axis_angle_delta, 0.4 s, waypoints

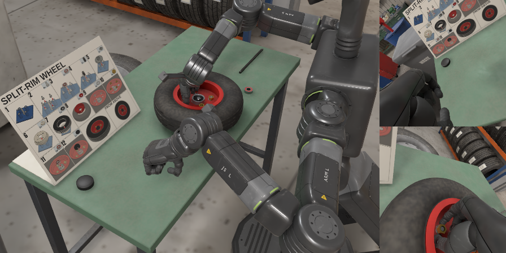R 484 26 82, 1 1 -100, 57 -82 0, 8, tips 15 33 124, 15 69 126, 6 44 74, -10 40 66, -21 39 60. L 373 422 168, 0 0 -100, -100 0 0, 9, tips 18 -30 106, 18 -65 108, 6 -43 74, -10 -40 66, -21 -39 59. Base. Camera 42 1039 940, 29 -69 -66, -92 -39 0

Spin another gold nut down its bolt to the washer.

right position: 0.1 -2.2 0.0; rotation: 0.13 0.98 0.17 0.3; gripper: 0.6; thumb: 0.0 -0.2 0.0; index: 0.0 -0.8 -0.2; middle: 0.0 0.0 0.0; ring: 0.0 0.0 0.0; little: 0.0 0.0 0.0
left position: -0.1 0.0 0.1; rotation: 0.37 -0.92 0.11 0.1; gripper: 1.0; thumb: 0.0 0.0 0.0; index: 0.0 0.1 0.0; middle: 0.0 0.0 0.0; ring: 0.0 0.0 -0.1; little: 0.0 0.0 -0.1
base: 0.0 0.0 0.0
